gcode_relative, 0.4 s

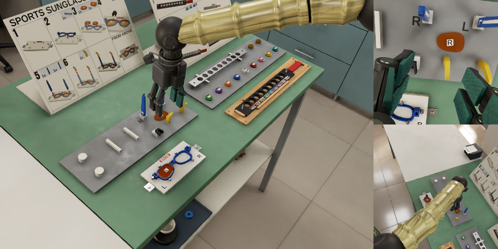R 811 -413 93, 0 0 -100, -40 -92 0, 63. Camera 446 314 802, 27 -67 -70, -88 -46 10

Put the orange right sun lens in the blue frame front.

G91 G1 X13.4 Y-18.2 Z-34.2 A0.2 B-0.1 C-3.4 S62.7
